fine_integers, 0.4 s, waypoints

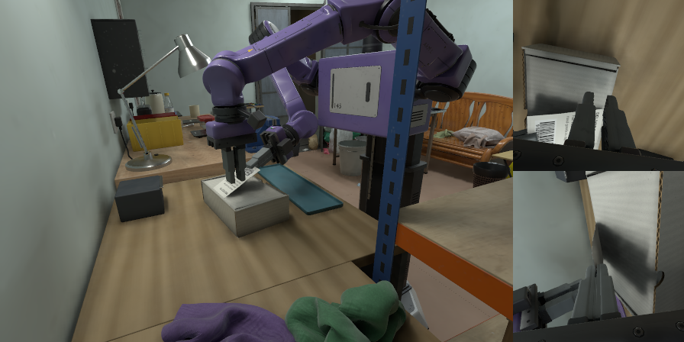R 535 41 117, 91 13 -39, -39 0 -92, 0. L 620 119 132, 0 0 -100, 100 -1 0, 14. Base. Camera 850 636 340, -45 -83 -33, -86 50 -6
53495,4051,11662,-15342,14039,-8773,24,61982,11850,13232,22284,22120,-47,1391,0,0,0

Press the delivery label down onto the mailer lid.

52536,3993,8855,-15340,14044,-8768,0,61618,6364,10963,22114,21968,278,1391,3,0,0
